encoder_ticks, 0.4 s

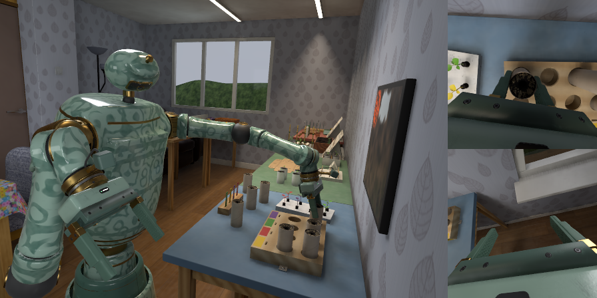R joints 32 31 30 137 150 164 111, 455 -408 242, 71 1 -70, 0 -100 -1, 110. L joints 98 29 -100 51 112 -73 31, 713 283 85, 30 -6 -95, -20 -98 -1, 44. Torso joints 256. Base. Camera 730 -740 502, -36 91 -20, 93 37 5
2407,2395,2387,3605,3751,3917,3311,110,3166,2382,908,2626,3323,1219,2398,44,256,0,0,2048

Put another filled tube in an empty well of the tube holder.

2407,2396,2388,3605,3752,3918,3311,110,3164,2381,912,2619,3328,1217,2388,62,256,0,0,2048
